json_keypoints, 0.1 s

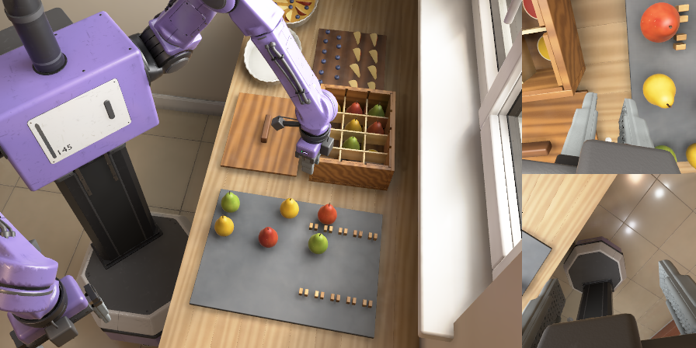R 553 -207 399, 0 0 -100, 0 -100 0, 94. L 401 425 143, 0 1 -100, 43 -90 -1, 24. Base. Camera 929 -111 1205, -45 33 -83, 60 80 -1
{"right": {"points": [552.9, -207.2, 519.5, 552.8, -150.3, 399.4, 552.8, -264.3, 399.5]}, "left": {"points": [400.9, 423.2, 263.3, 410.6, 404.6, 143.1, 391.6, 444.7, 143.5]}, "base": [0.0, 0.0, 0.000]}

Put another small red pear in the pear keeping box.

{"right": {"points": [552.9, -207.1, 519.5, 552.9, -150.0, 399.5, 552.9, -264.0, 399.5]}, "left": {"points": [428.8, 336.7, 260.1, 433.2, 315.6, 140.0, 423.7, 359.0, 140.2]}}
